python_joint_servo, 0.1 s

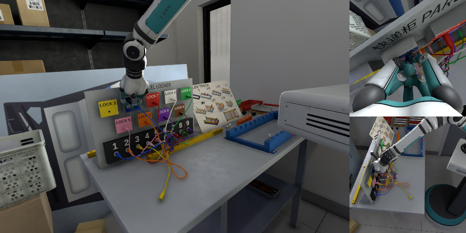R joints -48 44 81 141 -33 49, 620 487 245, 55 9 -83, -73 -44 -52, 25, tips 0 17 121, 10 5 144, -15 -21 74, 12 -15 96, -13 5 145. Torso joints 765. Base. Camera -130 504 386, 94 -23 -27, -26 -96 -7
arm.servo_j([-0.832, 0.771, 1.418, 2.461, -0.579, 0.855])
arm.gripper.move(0.025)
arm.move_thumb(0.000, 0.017, 0.121)
arm.move_index(0.010, 0.005, 0.144)
arm.move_middle(-0.015, -0.021, 0.074)
arm.move_ring(0.012, -0.015, 0.096)
arm.move_little(-0.013, 0.005, 0.145)
torso.move(0.765)
base.move(0.000, 0.000, 0.000)

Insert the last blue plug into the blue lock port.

arm.servo_j([-0.829, 0.776, 1.407, 2.459, -0.578, 0.853])
arm.gripper.move(0.032)
arm.move_thumb(0.000, 0.028, 0.101)
arm.move_index(-0.006, 0.001, 0.135)
arm.move_middle(-0.013, -0.018, 0.090)
arm.move_ring(0.012, -0.017, 0.093)
arm.move_little(0.003, 0.000, 0.137)
